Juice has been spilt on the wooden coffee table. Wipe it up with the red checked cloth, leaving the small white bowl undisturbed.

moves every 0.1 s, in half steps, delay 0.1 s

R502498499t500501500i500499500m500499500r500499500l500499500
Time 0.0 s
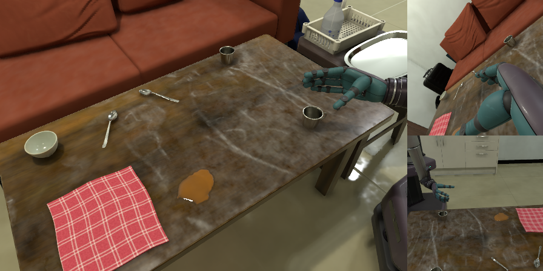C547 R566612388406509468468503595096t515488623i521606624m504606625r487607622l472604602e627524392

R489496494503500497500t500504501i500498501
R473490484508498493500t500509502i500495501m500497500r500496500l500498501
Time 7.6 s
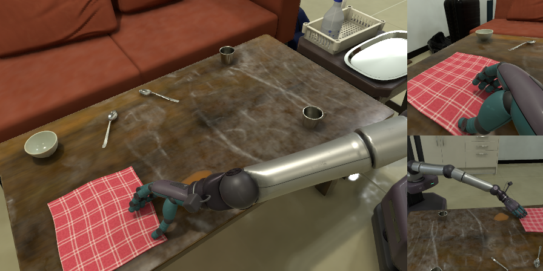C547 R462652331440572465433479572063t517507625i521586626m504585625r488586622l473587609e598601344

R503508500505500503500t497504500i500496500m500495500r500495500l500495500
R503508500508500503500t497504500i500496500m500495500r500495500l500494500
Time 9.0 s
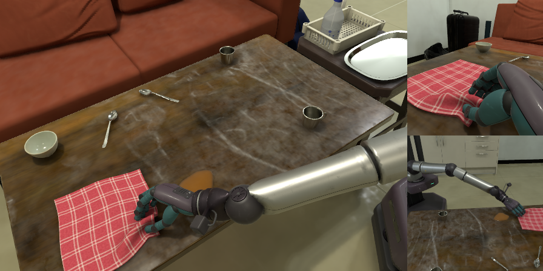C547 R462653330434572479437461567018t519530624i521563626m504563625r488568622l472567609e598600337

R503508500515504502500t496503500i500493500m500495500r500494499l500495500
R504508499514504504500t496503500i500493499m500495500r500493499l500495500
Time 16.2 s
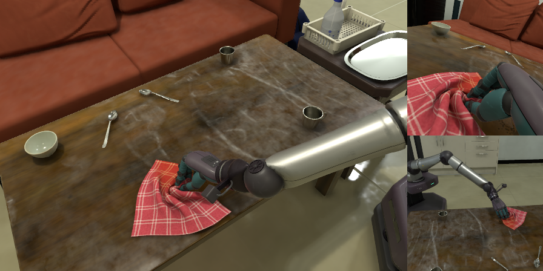C547 R481653352449586501446467577000t517536625i521551626m505549626r488550620l473549609e603578340

R563510432499500496500
R586510471499508496500
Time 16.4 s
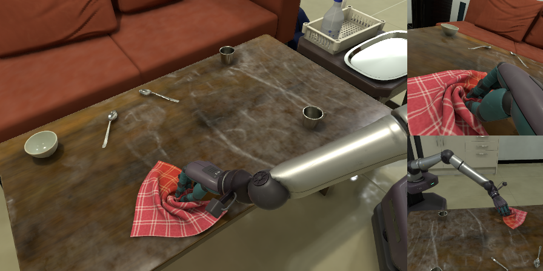C547 R483653345449586500444467576000t517536625i521551626m505549626r488552621l473549609e603577337

R582510519499514496500
R563510554499516498500
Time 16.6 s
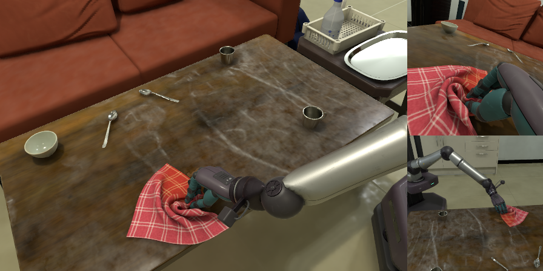C547 R490653342450586501445467577000t517536625i521551626m505549626r488552621l473549609e606572334

R523510575499514498500r500499500e502492514
R483510575
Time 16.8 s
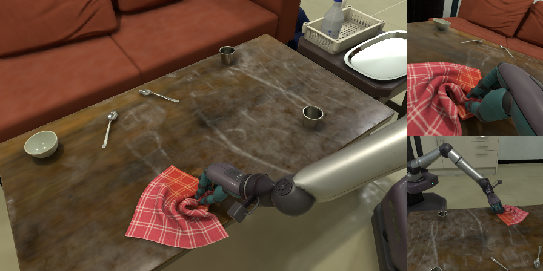C547 R494653347450587503449468579000t517536625i521551626m505549626r488550620l473549609e608568333

R451510550500500500500
R434510518500492500500
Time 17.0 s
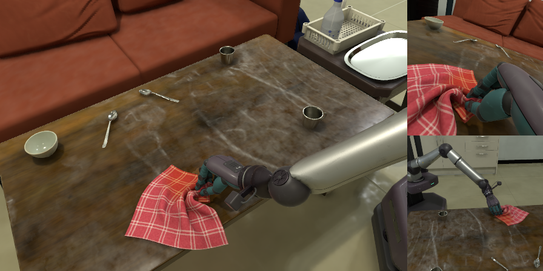C547 R493653352450587504450468581000t517536625i521551626m505549626r489548619l473549609e608568335

R428510481500486503500
R427508452500482506500
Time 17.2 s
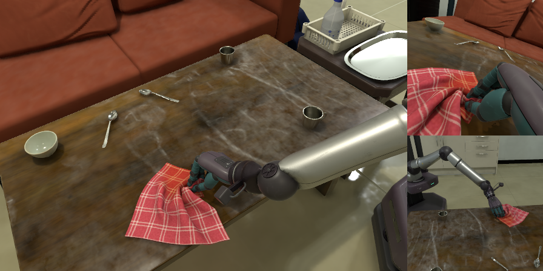C547 R488653354450587503449468580000t517536625i521551626m505549626r488549619l473549609e606572337

R425506432499478511500
R423504421500476516500
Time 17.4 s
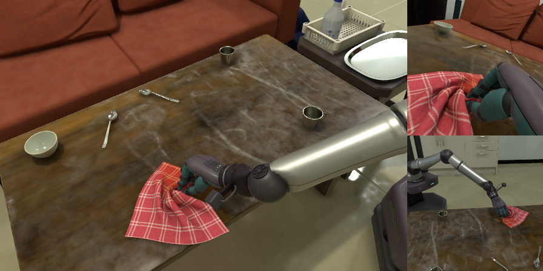C547 R482653350449586501445467577000t517536625i521551626m505549626r488549620l473549609e604577339

R424498415501474526500
R424494415502474533500
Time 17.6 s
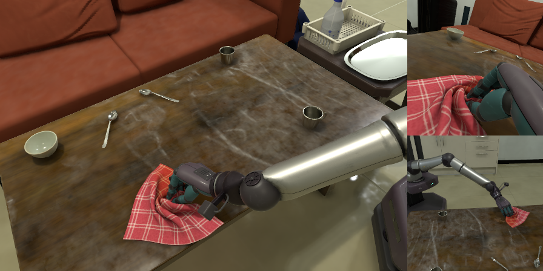C547 R475653344446584498442464573000t517536625i521551626m505549626r488550620l473549609e602582338

R433492426502476533500
R446494438501480528500
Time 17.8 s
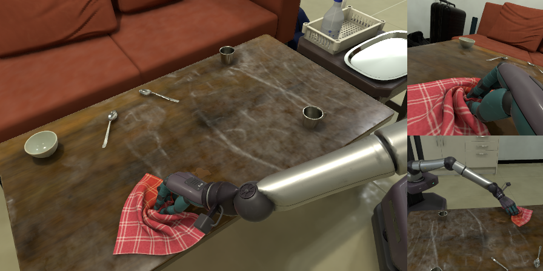C547 R469652337439579494440459569000t517536625i521551626m505549626r488550620l473549609e600589335

R466494461501486520500r500499500
hold
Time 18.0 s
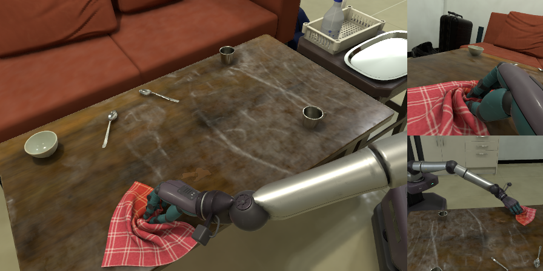C547 R464652332434574491440454565000t517536625i521551626m505549626r488550620l473549609e599596333

hold
hold
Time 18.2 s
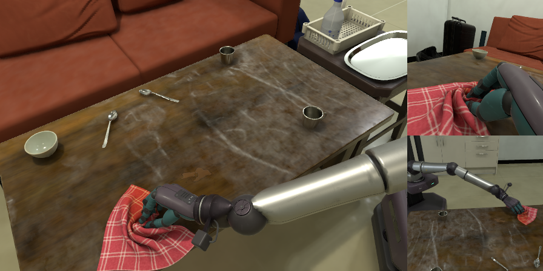C547 R463652330432573490440452564000t517536625i521552626m505549626r488549620l473549609e599600332

R502498499498500501500
hold
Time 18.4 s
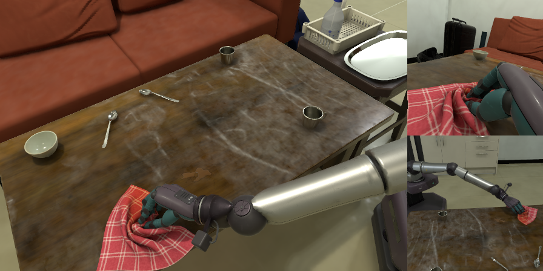C547 R463651330432572490440452563000t517536625i521552626m505549626r488549620l473549609e599601332

R504498502
R517498514499504493500
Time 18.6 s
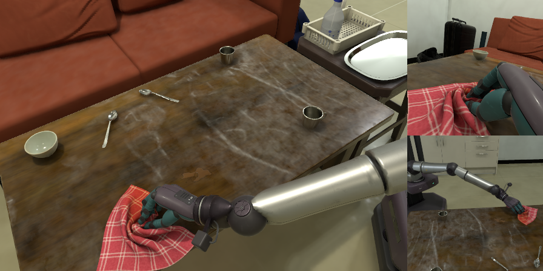C547 R463651330431572490440452564000t517536625i521552626m505549626r488549620l473549609e599601332

R533496529500510484500
R553494546498516473500
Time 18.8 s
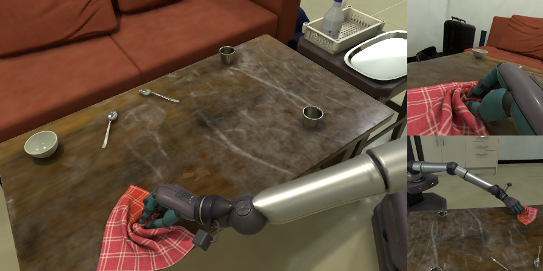C547 R464652331433573490440453564000t517536625i521551626m505549626r488549620l473549609e599599332

R571498557497522466500e515408524
R585498564497524469500
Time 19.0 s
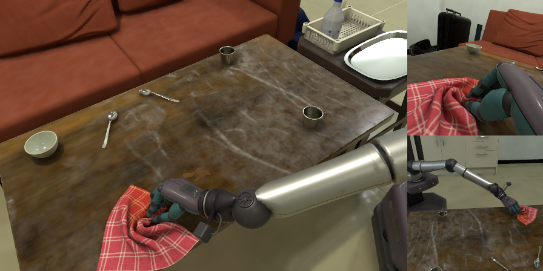C547 R467652334436577492440456567000t517536625i521551626m505549626r488549620l473549609e600593333

R594500569499526474500
R598504574498526483500
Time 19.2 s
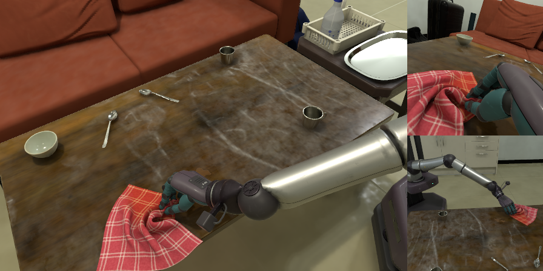C547 R473652339443582495440463571000t517536625i521551626m505549626r488549620l473549609e601585335

R599506578499526487500
R599510578499524493500
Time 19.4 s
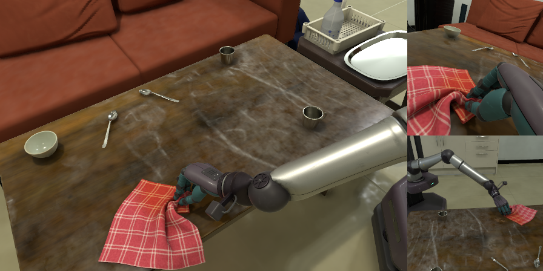C547 R483652346448586500445467577000t517536625i521551626m505549626r488549620l473549609e604577336

R596514580500524494500
R580514586500522497500e521458503
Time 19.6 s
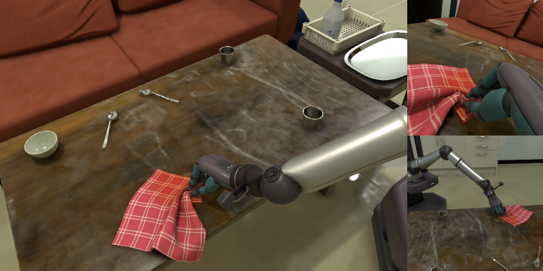C547 R489652351450586502448468579000t517536625i521551626m505549626r488549620l473549609e606571336

R560512596500522497500e512476514
R521512604500518497500e495504528
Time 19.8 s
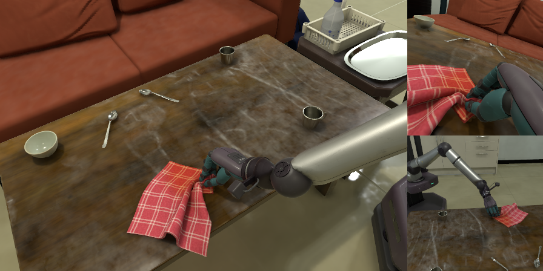C547 R498653359450587506454468583000t517536625i521551626m505549626r488549620l473549609e609566336

R480512602
R438512575500502500500
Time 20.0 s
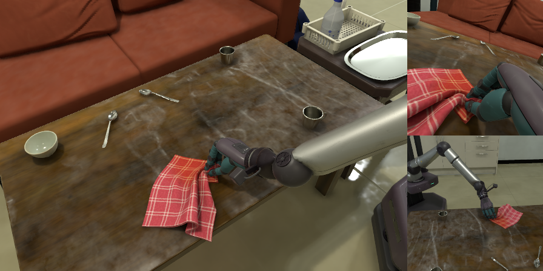C547 R499653367451587509458468585000t517536625i521551626m505549626r489548619l473549609e609565338

R412510542500494503500
R408510495501486504500
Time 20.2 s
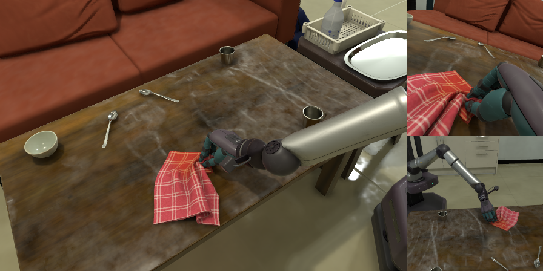C547 R494653373451587509459468585000t517536625i521551626m505549626r489547619l473549609e607568342

R420510453501482504500
R455510420500482503500
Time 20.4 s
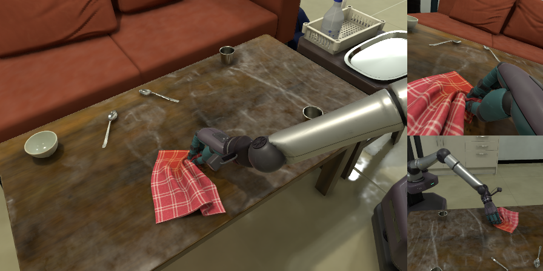C547 R488653374451587508457468584000t517536625i521551626m505549626r488548619l473549609e604574346

R493510403498486501500
R537512412499494498500
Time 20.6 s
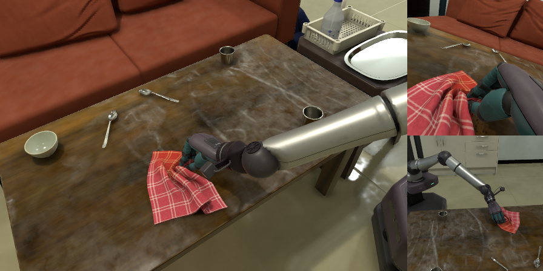C547 R483653369450586506453467582000t517536625i521551626m505549626r488549620l473549609e603578345

R573512434497502497500e528446444
R589512481497510497500
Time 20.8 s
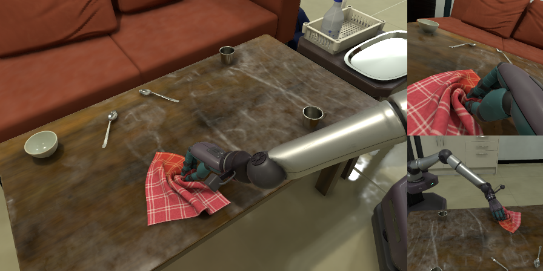C547 R486653360450586505451467581000t517536625i521551626m505549626r488552621l473549609e604576342

R589512523497514497500r500497499
R562512565497516497500
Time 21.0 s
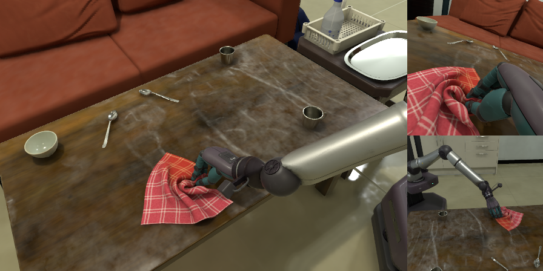C547 R493653358450587506453467582000t517536625i521551626m505549626r488552621l473549609e606570338

R528510587499516498500
R481510588499510498500
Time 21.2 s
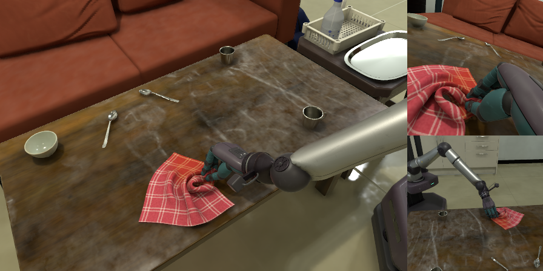C547 R498653363451587508456468584000t517536625i521551626m505549626r488549619l473549609e609566337

R443510571500502500500
R420510533500492503500
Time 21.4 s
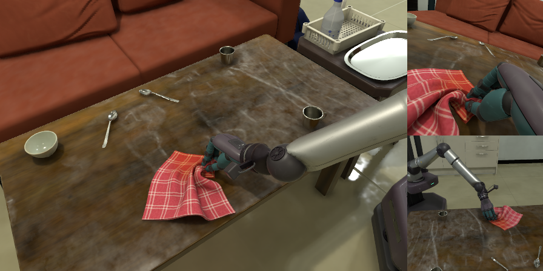C547 R497653370451587509459468585000t517536625i521551626m505549626r488548619l473549609e608566340

R416510491501486504500
R437510449500484503500
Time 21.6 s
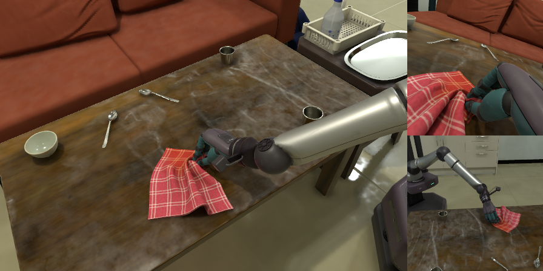C547 R490653373451587508457468584000t517536625i521551626m505549626r488548619l473549609e606571344

R469510421498484501500
R511510419497490500500e506490455
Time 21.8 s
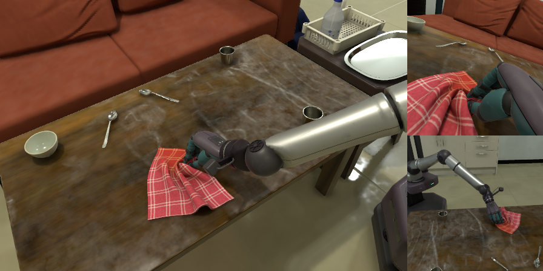C547 R485653370450586507454467582000t517536625i521551626m505549626r488549620l473549609e604576346

R549510434499498498500e519464449
R570512471499506498500
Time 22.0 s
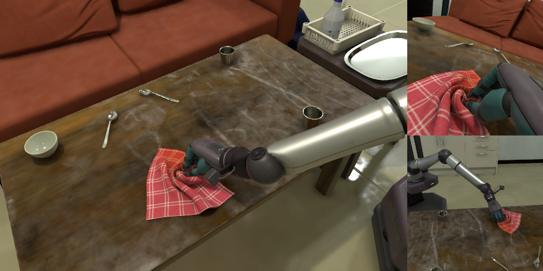C547 R486653363450587505452467581000t517536625i521551626m505549626r488552621l473549609e604575343

R573512511499512498500
R548512546499512498500
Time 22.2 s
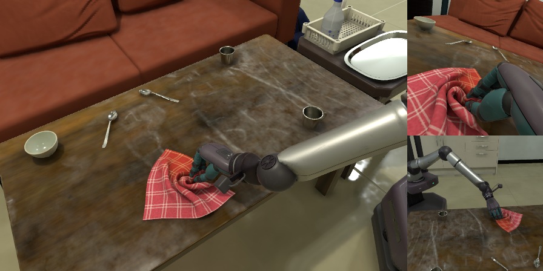C547 R491653360450587506453467582000t517536625i521551626m505549626r488552621l473549609e606571339

R515510566499512498500
R477510559499506498500
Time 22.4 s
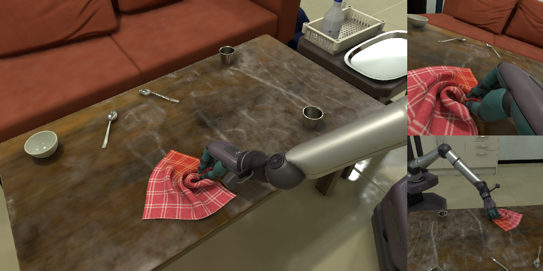C547 R495653364451587508456467583000t517536625i521551626m505549626r488549620l473549609e608568338

R448510537498498501500
R433510500498490501500
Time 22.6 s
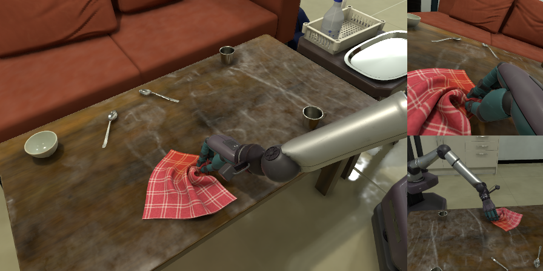C547 R493653369451587508457468584000t517536625i521551626m505549626r488548619l473549609e607569341

R431510467500484503500
R433510439500480506500
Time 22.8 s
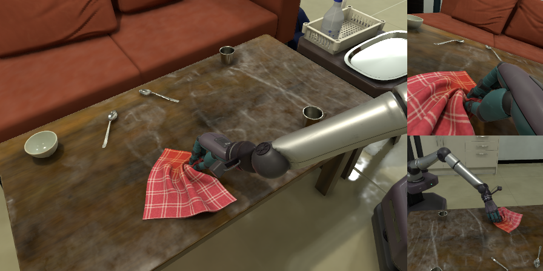C547 R488653369451587507455468583000t517536625i521551626m505549626r488548619l473549609e605573344

R433510423499478508500
R431506412501476513500
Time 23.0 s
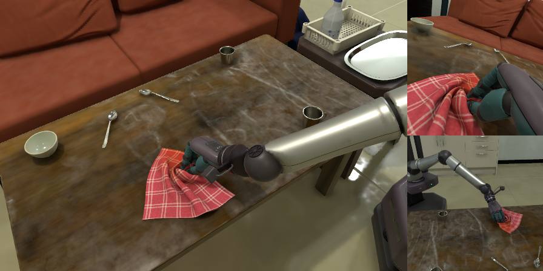C547 R483653365449586505451467581000t517536625i521551626m505549626r488549619l473549609e603577344

R429500406502474517500
R428496401503472524500
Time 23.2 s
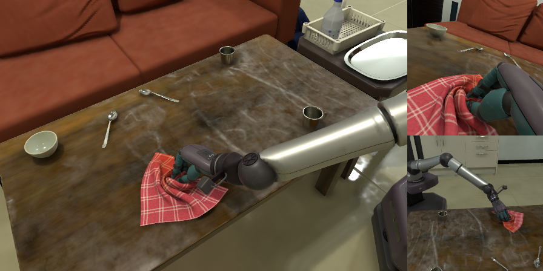C547 R477653358447585502447465577000t517536625i521551626m505549626r488549620l473549609e602581343

R429494403502472530500
R435492413502476530500
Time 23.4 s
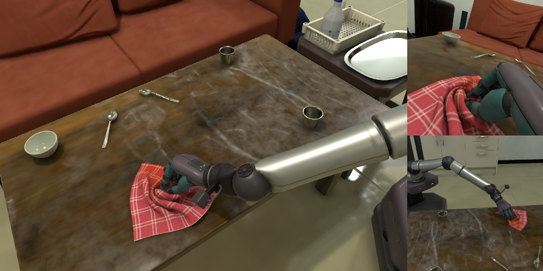C547 R471652350442581498444461573000t517536625i521551626m505549626r488550620l473549609e600587341

R448494428502480527500
R466494452
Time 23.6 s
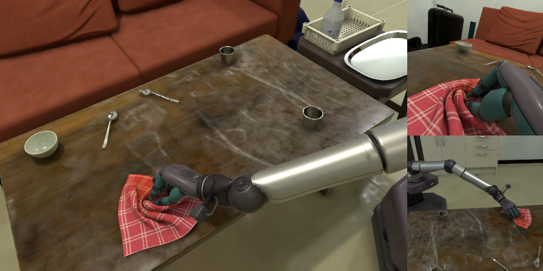C547 R467652344437577496442457569000t517536625i521551626m505549626r488550620l473549609e599594338

R483496475499492511500r500499500
hold
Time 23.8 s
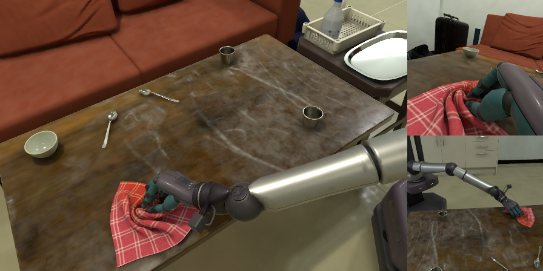C547 R463652339432573493442453566000t517536625i521551626m505549626r488549620l473549609e598599336

hold
hold
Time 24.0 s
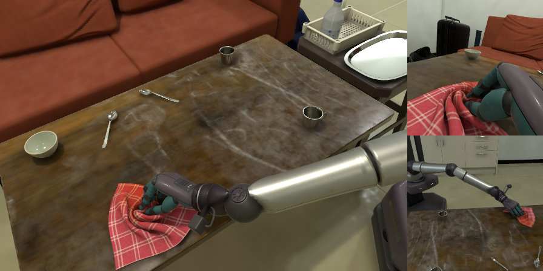C547 R462651338431572492442452566000t517536625i521551626m505549626r488549620l473549609e598601336

Rr500499500
Rt501529487i498482492m500494496r500501500l499502500
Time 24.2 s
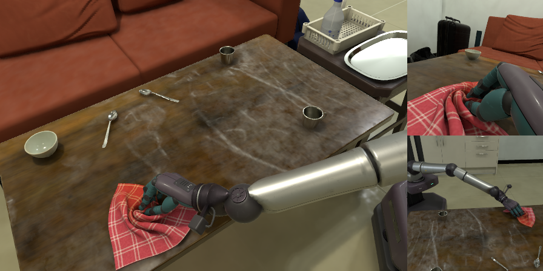C547 R462651338431572492442452566000t517536625i521551626m505549626r488549620l473549609e598601336

Rt500515493i499495497m499504498r499509501l498508501
Rt498495499i500511500m499512500r500514501l499519501
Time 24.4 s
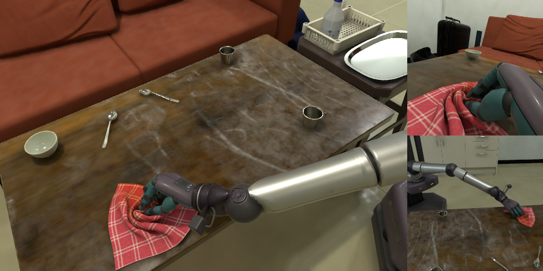C547 R462651338431572492442452566000t517537625i522552626m505549625r488549620l472550609e598601336

Rt498486500i499516500m499516500r500516501l500520500
Rt498484501i500516500m500514500
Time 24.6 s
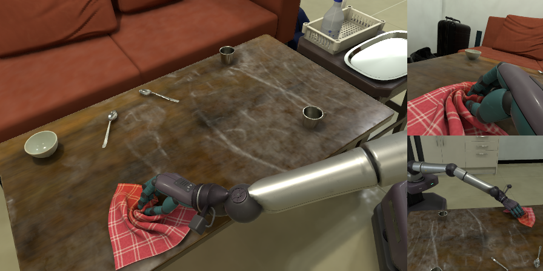C547 R462651338431572492442452566006t516536624i521557626m504557625r488559621l471562610e598601335

Rt499489500i500511499m500511500r500509500l501506499
Ri500504499m500505500l501503499
